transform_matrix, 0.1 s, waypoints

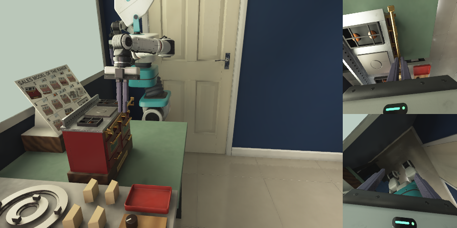R 250 -120 300, 0 0 -100, -71 -71 0, 104. L -52 767 267, 1 24 -97, -100 -1 -1, 7. Base. Camera -342 1577 592, 11 -92 -38, -99 -11 -1
right matrix: 0.707 -0.708 0.000 0.250 -0.708 -0.707 -0.001 -0.120 0.001 0.001 -1.000 0.300; gripper: 0.104
left matrix: 0.011 -1.000 0.009 -0.052 -0.971 -0.009 0.238 0.767 -0.238 -0.011 -0.971 0.267; gripper: 0.007
base: 0.000 0.000 0.000

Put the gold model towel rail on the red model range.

right matrix: 0.716 -0.698 -0.005 0.251 -0.698 -0.716 0.001 -0.119 -0.005 0.003 -1.000 0.301
left matrix: 0.006 -1.000 0.008 -0.053 -0.970 -0.004 0.242 0.766 -0.242 -0.009 -0.970 0.262; gripper: 0.000
